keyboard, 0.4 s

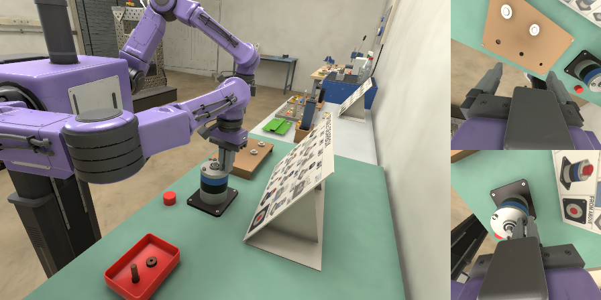R 25 356 578, 0 100 0, 82 0 -57, 10. L 80 291 866, 0 100 0, -17 0 -98, 94. Base. Camera 488, 3 46 89, 100 -7 0

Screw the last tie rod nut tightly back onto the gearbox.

R> r1 z15
